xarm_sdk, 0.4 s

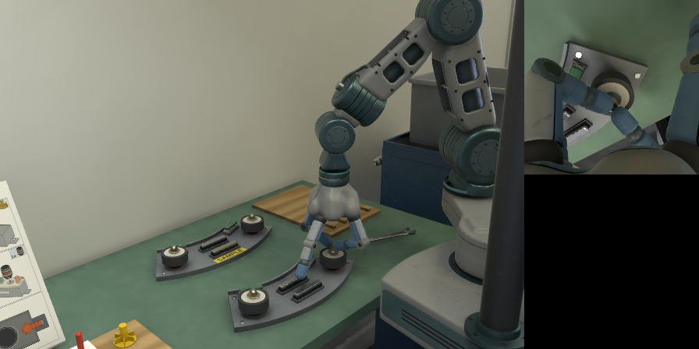R 335 142 44, 1 0 -100, -95 -30 -1, 5, tips 0 -11 127, 112 0 148, 0 13 127, -112 0 148. Camera -448 787 582, 80 -49 -34, -53 -85 -4
arm.set_servo_cartesian([334.7, 142.0, 44.1, -179.6, -0.3, -72.5])
arm.set_gripper_position(26)
arm.move_thumb(0.0, -11.2, 127.2)
arm.move_index(111.5, 0.0, 148.1)
arm.move_middle(0.0, 12.7, 127.3)
arm.move_ring(-112.1, 0.0, 147.7)

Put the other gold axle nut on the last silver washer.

arm.set_servo_cartesian([335.8, 143.0, 44.0, -179.6, 0.1, -128.7])
arm.set_gripper_position(12)
arm.move_thumb(0.0, -10.4, 125.7)
arm.move_index(111.5, 0.0, 148.2)
arm.move_middle(0.0, 10.7, 125.5)
arm.move_ring(-111.9, 0.0, 147.8)
